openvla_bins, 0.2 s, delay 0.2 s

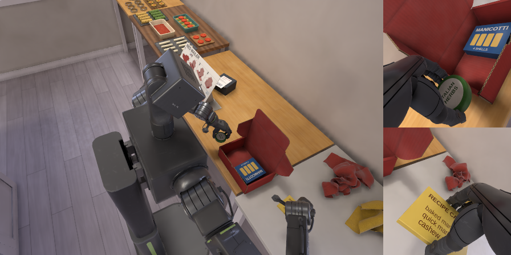R 399 322 885, 1 63 77, 80 -47 38, 70, tips 13 -3 104, 17 81 107, 3 79 106, -11 79 103, -23 78 90. L 151 47 1175, 0 65 76, -100 1 0, 52, tips 12 -5 105, 17 -70 105, 3 -69 105, -11 -63 102, -23 -65 92. Base. Camera 1884, 1 -64 -77

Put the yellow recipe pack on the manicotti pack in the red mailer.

128 128 128 128 128 128 175 128 128 128 128 128 128 128 128 128 128 128 128 128 128 128 157 142 134 128 128 128 118 128 128 128 128 128 128 128 128 128 128 128 128 128 128 128 128 128 128
